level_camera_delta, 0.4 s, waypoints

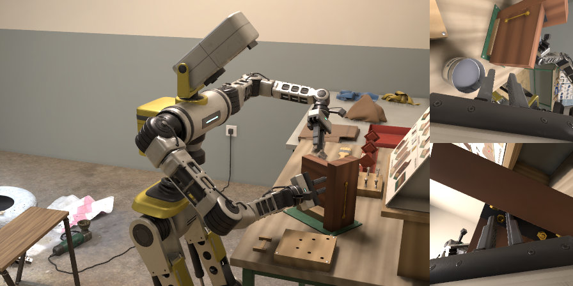R 374 702 1593, 91 -16 38, 34 81 -48, 18. L 378 660 1848, -17 64 -75, -57 -68 -45, 24. Base. Camera 1667, 0 33 94, 100 0 0

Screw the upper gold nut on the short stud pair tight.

R500499499523499516491 L500500500 B500500500
